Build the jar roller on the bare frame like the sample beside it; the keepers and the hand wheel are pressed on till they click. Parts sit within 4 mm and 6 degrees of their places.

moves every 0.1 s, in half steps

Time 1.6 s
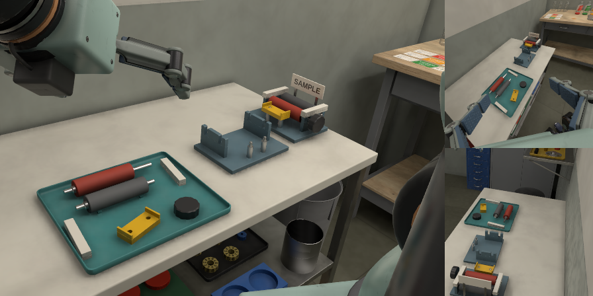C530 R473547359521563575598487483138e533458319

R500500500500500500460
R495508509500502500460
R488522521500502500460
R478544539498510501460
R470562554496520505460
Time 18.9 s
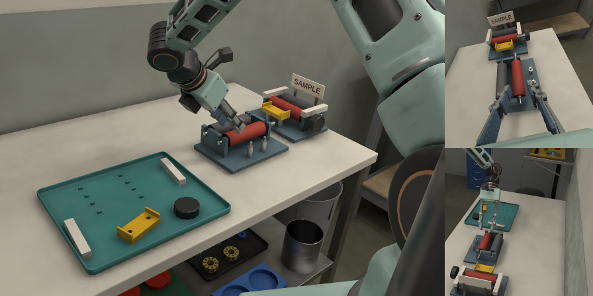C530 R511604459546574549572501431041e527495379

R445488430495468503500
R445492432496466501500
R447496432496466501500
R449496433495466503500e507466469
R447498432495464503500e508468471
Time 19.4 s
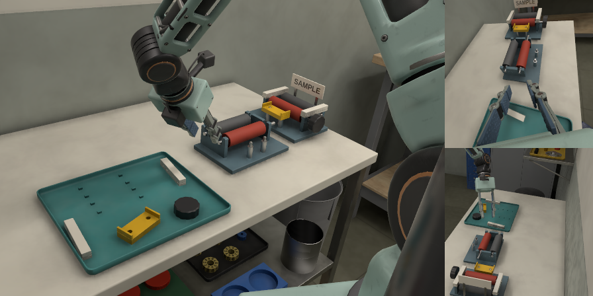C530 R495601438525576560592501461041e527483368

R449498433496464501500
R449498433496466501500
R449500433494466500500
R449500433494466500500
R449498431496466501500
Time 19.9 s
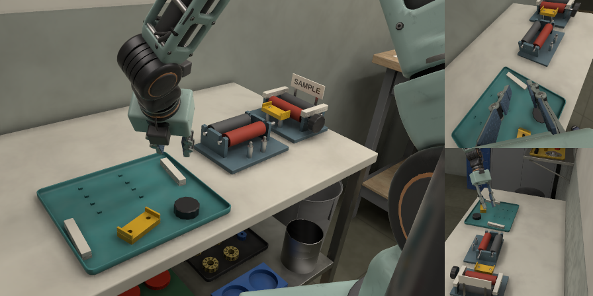C530 R481601419504579562600500493041e527476360

R447498431496464501500
R449498433496464501500
R449500433494464500500
R447500431494464498500
R447500431496466499500
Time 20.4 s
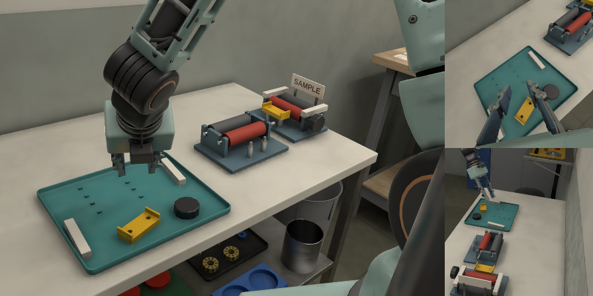C530 R468601402486581557597500524041e526471354

R449500433496466499500
R449502433496466499500
R447504431496466499500e495502496
R444510428496472499500e485508502
R450514436496480499500
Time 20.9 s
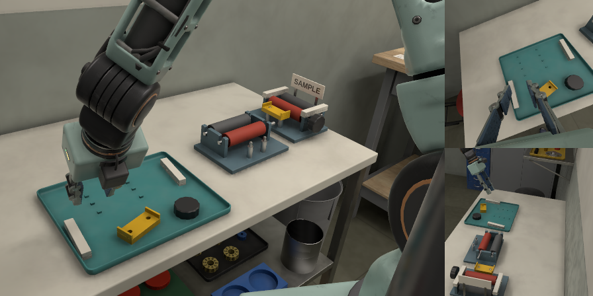C530 R454602383471583548585500552041e524471351

R460518453498488499500
R478520477
R490514493
hold
hold
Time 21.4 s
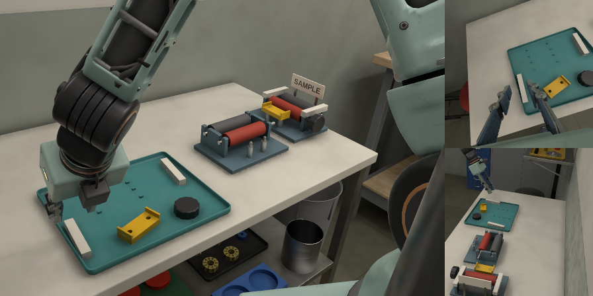C530 R447605376469583546583500556041e518475353

hold
R500500500
R499504502500500500485
R501514504
R499528510
R498542514
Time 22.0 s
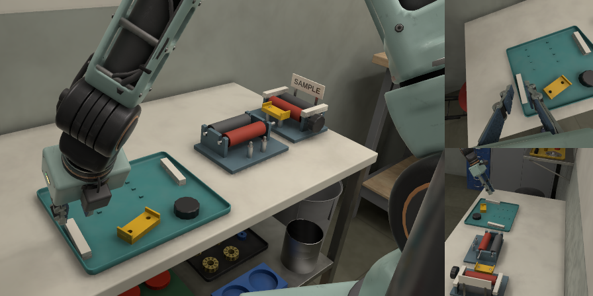C530 R447608377469583546583500556026e517477356

R496546513
R495544511
R495534509
R496522505
R499512502
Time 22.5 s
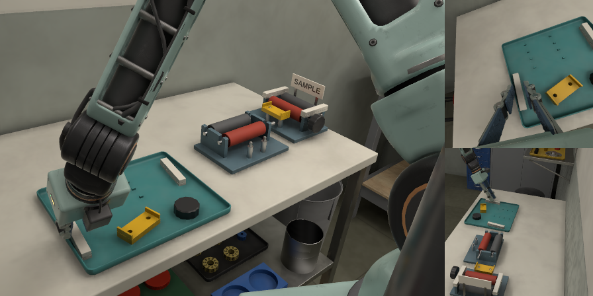C530 R446619380469583546583500556026e512486363

R501508502
R503504503
R507500504
R510500507
R512500508
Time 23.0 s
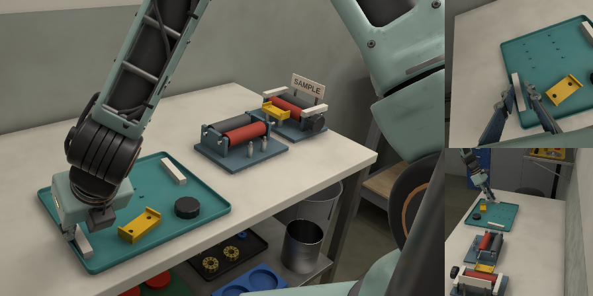C530 R448620381468583546583500556026e512486364

R508502507
R505506504
R504510501
R502510501
R502508501
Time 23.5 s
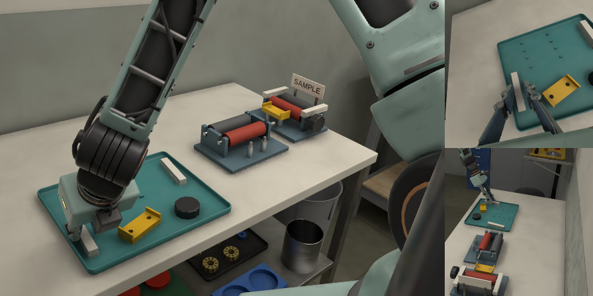C530 R449621382469583546583500556026e513487365

R500504500
R500502500
hold
hold
R500500500500500500481
hold
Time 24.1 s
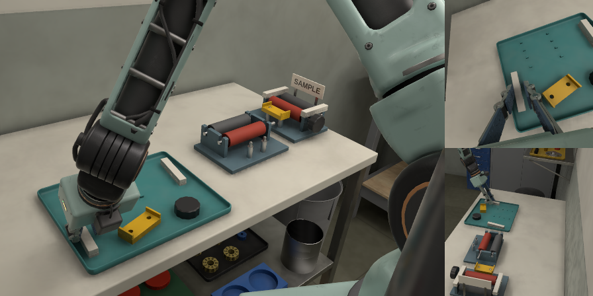C530 R449622382469583546583500556026e513488366

hold
hold
hold
hold
R502488501
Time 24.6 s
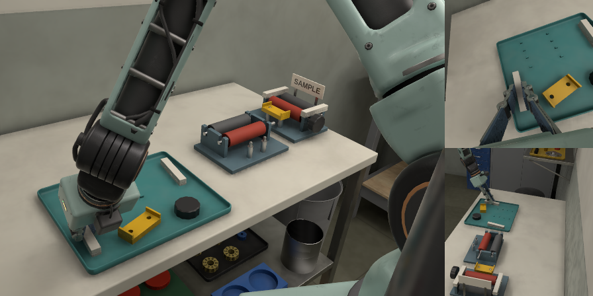C530 R449622382468583546583500556016e513488366

R503466503
R519454522
R541452553
R557460575500498500500
R565470583
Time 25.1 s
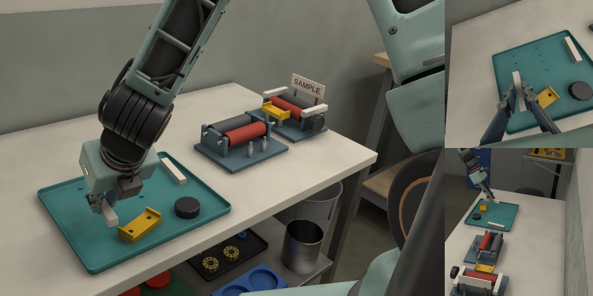C530 R457611392468583546582500557016e524478361

R567480584500498500500
R567486586500498500500
R569488585502498501500
R569488587502498499500
R567490586500496500500
